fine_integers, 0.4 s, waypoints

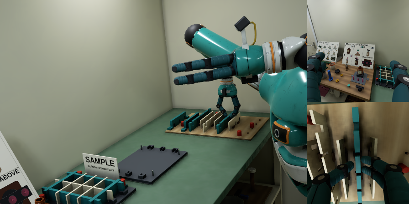R -14 -659 854, 0 0 -100, -65 76 0, 14, tips 0 -16 145, 12 15 146, -12 15 146. L 512 169 1260, 86 -50 -7, -51 -86 -8, 126, tips 0 75 145, 12 -74 147, -12 -74 147. Base. Camera 789 851 1394, -27 -93 -25, -94 31 -11
-1375,-65927,85407,-10962,29416,6,1365,0,-1610,14540,1151,1465,14614,-1152,1466,14614,51192,16937,126007,20018,-6312,19126,12610,0,7515,14544,1151,-7408,14653,-1152,-7408,14653,0,0,0

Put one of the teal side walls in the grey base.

-1397,-65940,85079,-10961,29431,-11,1384,0,-1680,14522,1152,1499,14626,-1152,1500,14626,51187,16935,126028,20017,-6310,19126,12610,0,7516,14543,1152,-7410,14652,-1152,-7410,14652,-3,-1,0
